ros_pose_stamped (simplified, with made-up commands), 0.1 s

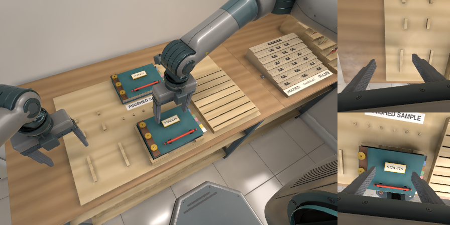R 484 103 122, 0 0 -100, -1 -100 0, 99. L 506 461 121, 0 0 -100, 15 -99 0, 100. Base. Camera 190 310 695, 45 -30 -84, -47 -88 6
right_pose: {position: {x: 0.4836, y: 0.1032, z: 0.1223}, orientation: {x: -1.000, y: 0.005, z: -0.002, w: 0.002}}
right_gripper: {position: 0.0987}
left_pose: {position: {x: 0.5058, y: 0.4608, z: 0.1207}, orientation: {x: 0.997, y: 0.075, z: -0.002, w: 0.002}}
left_gripper: {position: 0.0998}
base: {forward: 0.0000, left: 0.0000, turn_left: 0.000}

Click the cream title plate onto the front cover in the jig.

right_pose: {position: {x: 0.4811, y: 0.1121, z: 0.1664}, orientation: {x: -1.000, y: 0.005, z: -0.001, w: 0.002}}
right_gripper: {position: 0.1230}
left_pose: {position: {x: 0.5056, y: 0.4608, z: 0.1208}, orientation: {x: 0.997, y: 0.075, z: -0.002, w: 0.002}}
base: {forward: 0.0001, left: 0.0000, turn_left: 0.000}
